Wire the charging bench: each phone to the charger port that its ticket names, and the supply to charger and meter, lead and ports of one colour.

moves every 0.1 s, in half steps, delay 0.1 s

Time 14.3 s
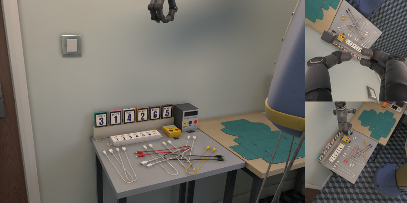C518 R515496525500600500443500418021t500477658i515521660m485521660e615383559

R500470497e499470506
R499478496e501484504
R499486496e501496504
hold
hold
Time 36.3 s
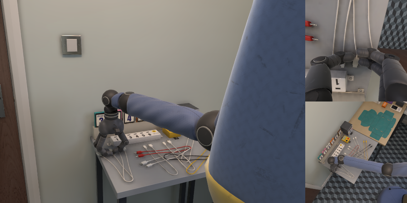C518 R463644515500600501408500460006t500485657i515510657m485517659e551570419

hold
hold
hold
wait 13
R502504496i500497499m500491498
R502496496
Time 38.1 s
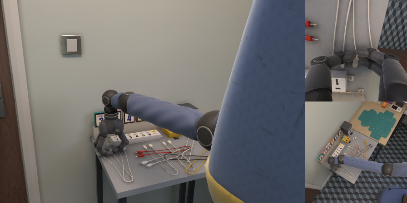C518 R463644515500600501408500460005t500485657i515510657m485516659e551570419

R502482496500504500500
R505468497501514502500t500509496i500497499m500490497
R512458496502534503500
R519456499503556505500
R524462500505580507500t500510494i500496498m500491497
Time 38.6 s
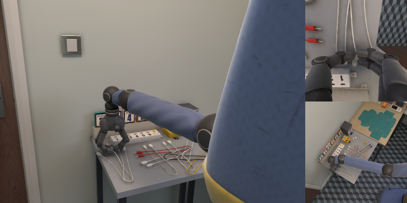C518 R465638515498600502403499476003t500486659i515509658m485514659e553573415

R528474502507598507500
R531482502512604504500
R530482504517602503500
R520482508524598510500
R514482512533590518500
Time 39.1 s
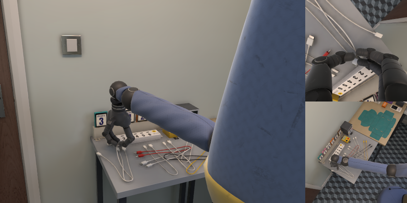C518 R472632516499599514420490559003t500486659i515508658m485514659e565578413

R503480518539584534500
R495478523544578547500
R487480524544572562500
R487480526541566571500
R489484525535554576500
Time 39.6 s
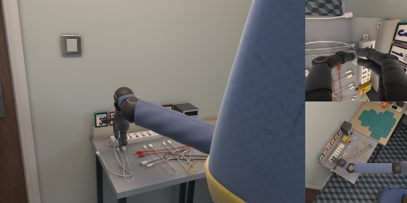C518 R471627523484584551490447584002t500486659i515508658m485514659e575586400

R489486525530542577500e460530351
R493492525523530577500e473518379
R494494526516514574500e489510419
R494496526511502571500e499506454
R491498526508492570500
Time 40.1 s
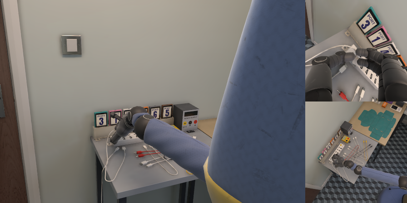C518 R468623533453549573554450568002t500486659i515508658m485514659e569590374

R491502526502482568500
R491504526498474566500
R491504526495472562500
R490506524495474555500
R491506521497480544500
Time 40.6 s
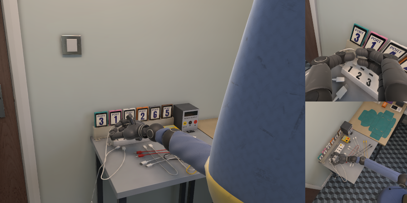C518 R465623539424518563560481578002t500486659i515507658m485514659e573589387

R493506515500488527500
R496504505501496512500
R497498500501498504500
hold
hold
